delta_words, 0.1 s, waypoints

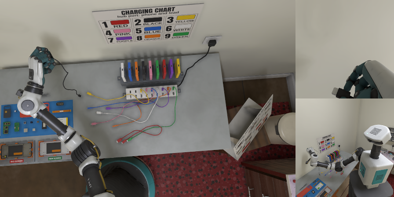R -394 865 330, 55 44 71, -27 -71 65, 4, tips 19 34 106, 18 61 108, 7 45 63, -10 43 56, -22 42 51. Base. Camera 2091, -1 99 17, 100 1 0

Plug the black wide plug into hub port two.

R right 59 down 70 near 14 tipnear 5 cw 4 tipright 3 close 3t500504498i501497498m500500501r500500500l500500501 B500500500
